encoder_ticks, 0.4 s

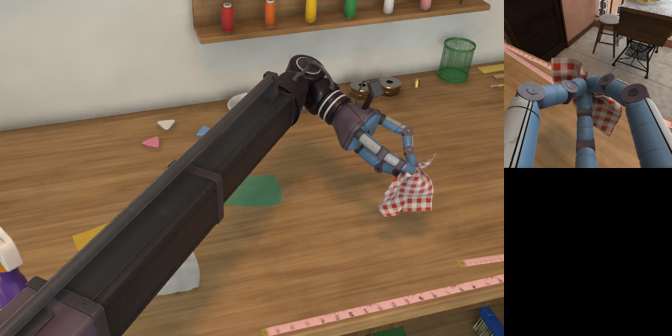R joints -2 234 232 -71 -105 -145, 900 -199 982, -23 -92 -31, -80 36 -47, 0, tips 0 -10 143, 8 1 145, -6 -2 144. Torso joints 579. Camera 84 -362 1580, 69 39 -60, 49 -87 0
2028,234,232,1238,855,398,0,0,-10,143,8,1,145,-6,-2,144,579

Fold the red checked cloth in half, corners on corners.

2019,221,219,1242,918,382,32,0,11,128,-27,-15,113,27,-16,113,579
